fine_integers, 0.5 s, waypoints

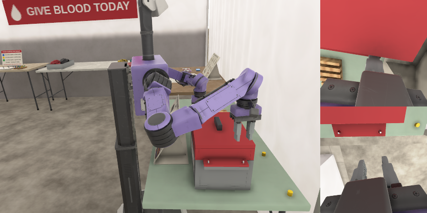R 360 -460 317, 0 0 -100, 100 -1 0, 36. L 329 12 202, 0 0 -100, -98 18 0, 0. Base. Camera -1 -1137 724, 8 93 -36, 99 -10 -5
35959,-46014,31715,22322,22082,25,3567,32895,1156,20215,-20054,24114,-14,0,0,0,0

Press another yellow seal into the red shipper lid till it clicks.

39228,-45926,28499,23433,21261,314,4167,33589,3935,22789,-20052,24113,-20,4000,-2,0,-2
